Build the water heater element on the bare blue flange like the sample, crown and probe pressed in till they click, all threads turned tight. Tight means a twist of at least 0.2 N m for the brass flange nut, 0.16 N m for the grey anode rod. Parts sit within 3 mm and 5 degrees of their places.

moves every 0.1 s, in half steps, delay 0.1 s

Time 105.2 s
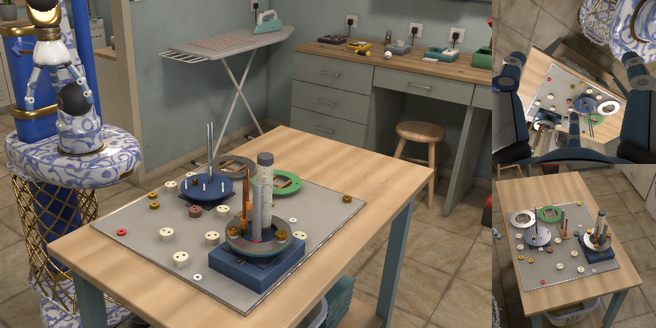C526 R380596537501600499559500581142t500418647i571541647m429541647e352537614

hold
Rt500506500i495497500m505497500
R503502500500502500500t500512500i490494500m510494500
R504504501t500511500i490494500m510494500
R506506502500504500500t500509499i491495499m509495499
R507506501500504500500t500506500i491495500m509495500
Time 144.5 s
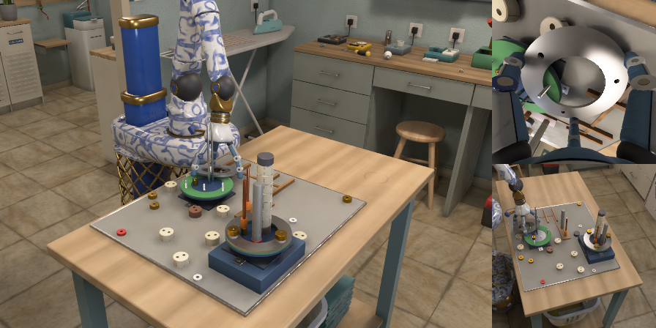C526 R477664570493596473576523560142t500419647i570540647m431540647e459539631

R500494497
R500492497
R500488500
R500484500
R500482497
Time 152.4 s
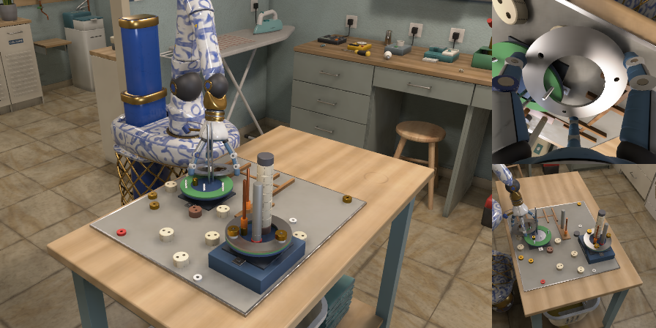C526 R474663571496596472572522566142t500420647i570539647m432539647e456538634

R500498500
Rt500523503m536481504
R500502497500500500500i462482505
hold
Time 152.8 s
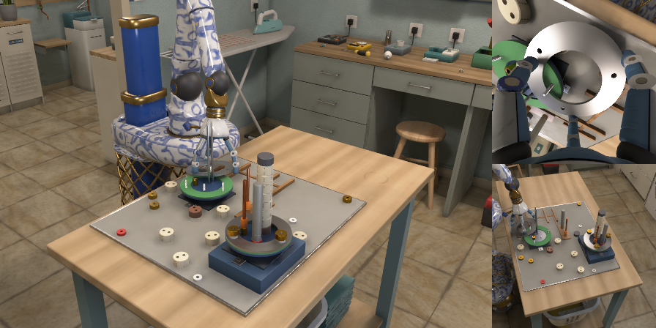C526 R475661572494595470571525566125t500438651i570535648m438534650e455538636

R500504494503500497500
Rm531485502
hold
R501506493
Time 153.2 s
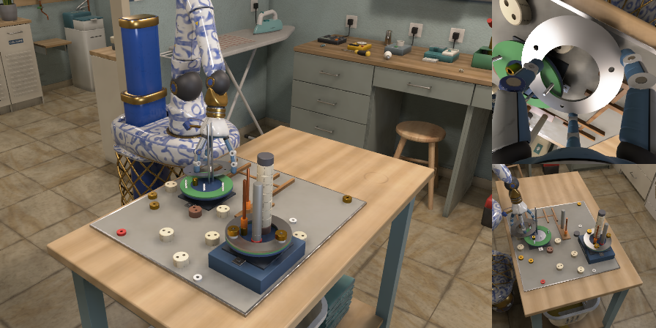C526 R474661572494595470571525566120t500441652i570534648m440532651e455538636

Rt500507501i463482505m529486501
Rt500500501i472488505m519492502
Rt500487498i488500503m501503500
Rt500479495i499508499m489511496
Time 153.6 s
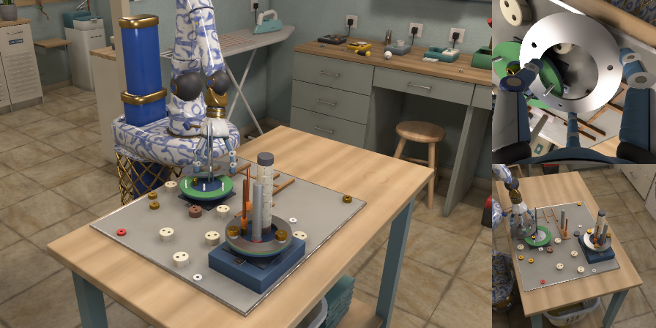C526 R474661572494595470572525565120t500439652i571532648m442530651e455538636

Rt500479494i501508499m487512495
Rt500484494i501505499m487510495
Rt500491496m494503498
Rt500498499i500501500m499500500
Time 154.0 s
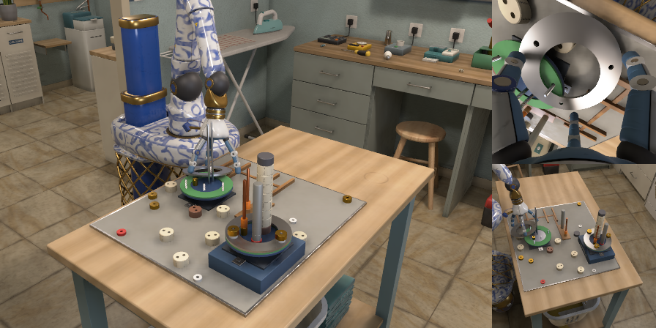C526 R474662571495596471572524566142t500414645i571542646m428542646e455538635

Rt500503501
Rt500504502i500499500
hold
hold
R495482503503484503500
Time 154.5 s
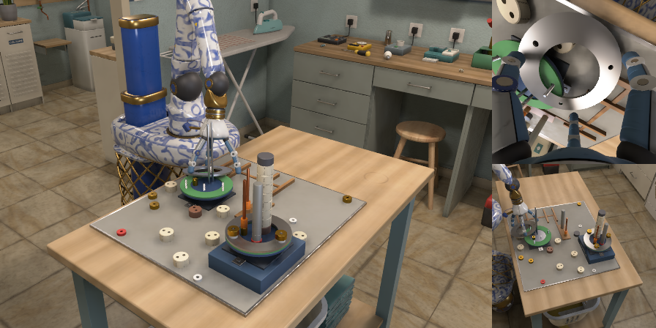C526 R474662571495596471572523566142t500417646i571541647m429541647e455538635

R489466507506464508500
R485466508507448514500
R483478504506440515500
R486490501505450512500
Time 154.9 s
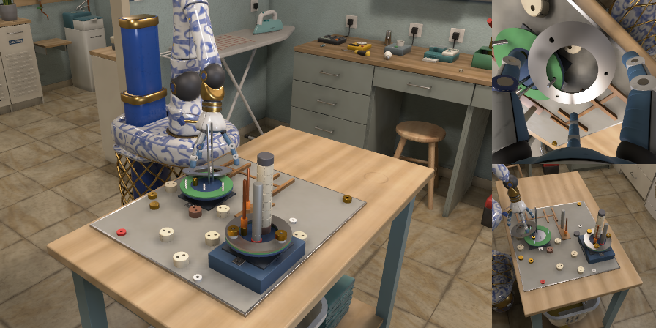C526 R472655572497596474542525587142t500418646i571541646m429541647e450537641

R490496499504466508500
R496498499502484504500
hold
hold
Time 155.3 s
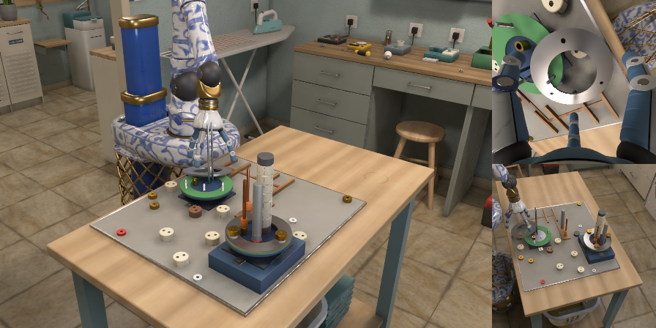C526 R470655572497597475527525593142t500418646i571541646m429541647e450537642

hold
R498500499 B500501500
R495500493 B500504500
R492500488 B500507500
R489500485 B500510500
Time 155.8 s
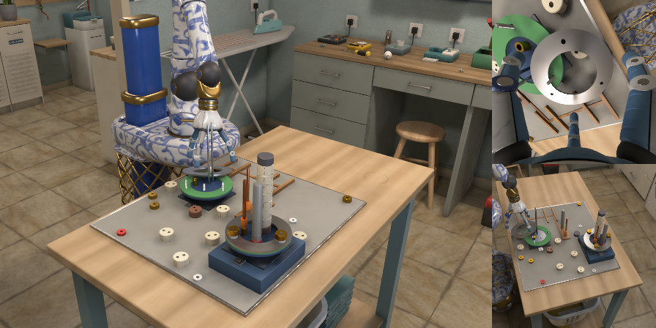C526 R470655572497597475527525593142t500418646i571541646m429541647e451537642

R486500483 B500512500
R487498481 B500512500
R487498481 B500512500
R487500484 B500510500
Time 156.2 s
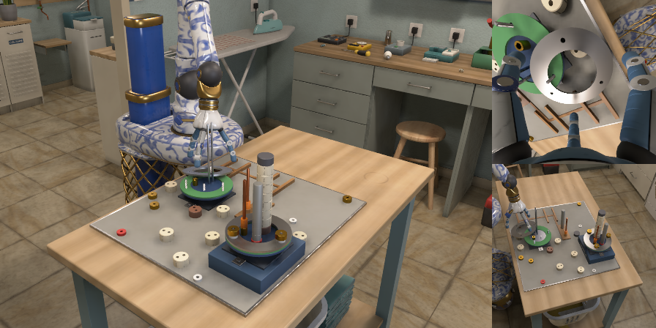C526 R470655572497597475527525593142t500418646i571541646m429541647e455537644

R491500489 B500508500
hold
hold
hold
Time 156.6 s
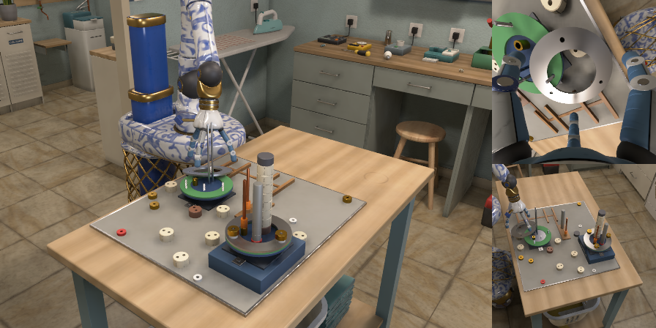C526 R470655573497597475527525593142t500418646i571541646m429541647e456537645

hold
R500500500
hold
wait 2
R500514497495498496500
